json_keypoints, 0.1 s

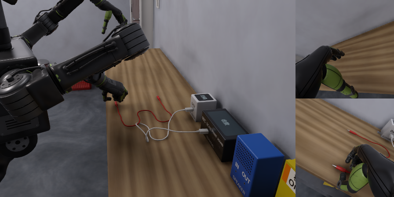R 406 67 25, 10 30 -95, 96 -29 1, 16, tips 17 25 107, 17 68 107, 6 44 74, -10 40 66, -21 39 59. L 516 271 287, 0 0 -100, -100 0 0, 96, tips 15 12 123, 21 -106 124, 4 -106 125, -13 -107 122, -28 -104 102. Base. Camera 11 -864 512, 47 77 -43, 85 -52 0
{"right": {"points": [394.6, 31.7, 138.6, 389.3, 72.5, 24.5, 423.5, 62.0, 24.8], "thumb": [17.3, 25.2, 106.8], "index": [17.1, 68.4, 107.2], "middle": [6.2, 43.6, 73.9], "ring": [-9.9, 40.4, 65.6], "little": [-21.0, 39.4, 59.2]}, "left": {"points": [516.2, 271.1, 406.7, 457.9, 270.9, 286.8, 573.9, 270.9, 286.6], "thumb": [15.1, 12.0, 123.1], "index": [21.1, -105.6, 124.2], "middle": [4.0, -106.2, 125.3], "ring": [-12.5, -106.9, 121.5], "little": [-28.1, -104.4, 102.2]}, "base": [0.0, 0.0, 0.000]}

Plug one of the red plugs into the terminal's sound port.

{"right": {"points": [396.1, 27.9, 128.4, 391.0, 69.5, 14.5, 425.6, 58.9, 14.8], "thumb": [17.4, 25.4, 106.8], "index": [16.9, 68.1, 107.1], "middle": [6.2, 43.2, 73.7], "ring": [-10.0, 40.5, 65.8], "little": [-21.4, 39.5, 58.3]}, "left": {"points": [516.5, 271.2, 406.5, 458.1, 271.1, 286.7, 574.1, 271.1, 286.3]}, "base": [0.1, 0.0, 0.000]}
